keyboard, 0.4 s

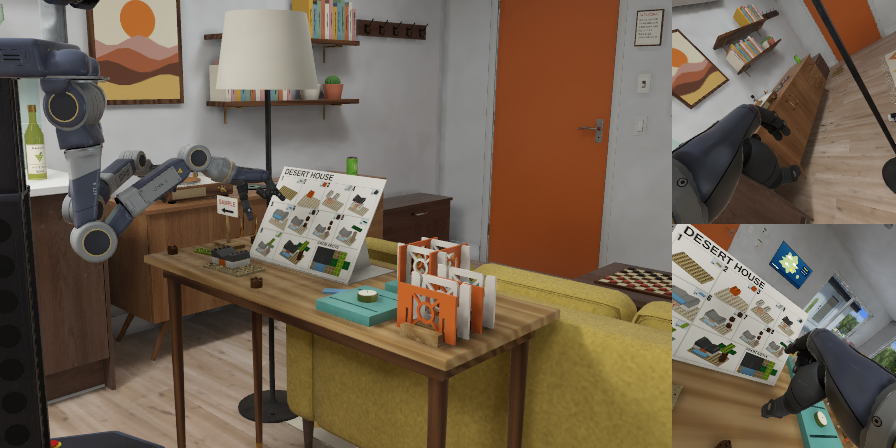R -179 313 1775, 38 90 23, 79 -44 43, 58, tips 15 -4 125, 15 96 127, 6 43 75, -10 40 66, -22 39 59. L -581 380 2388, 11 89 43, -23 45 -87, 46, tips 15 -16 124, 24 -77 126, 6 -78 126, -10 -40 66, -21 -39 59. Base. Camera 523, 0 20 98, 100 0 0

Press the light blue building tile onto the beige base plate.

R> d68 f31 s26 i2 e10 j1 x9 thumb 0 -1 -1 middle 1 0 0 ring 0 0 -1 L> x1
